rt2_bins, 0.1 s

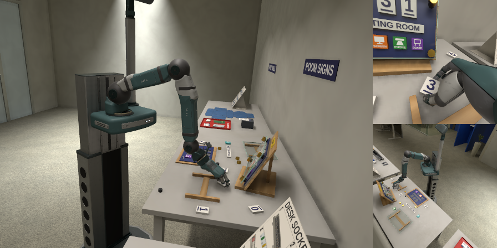R 573 205 15, 14 49 -86, 96 -28 0, 29, tips 16 17 124, 15 77 125, 6 44 64. Base. Camera 1064 -755 606, -58 76 -28, 79 62 5

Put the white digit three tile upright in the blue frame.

0 128 129 134 128 128 128 218 128 128 128 128 128 128 128 128 128 128 128 128
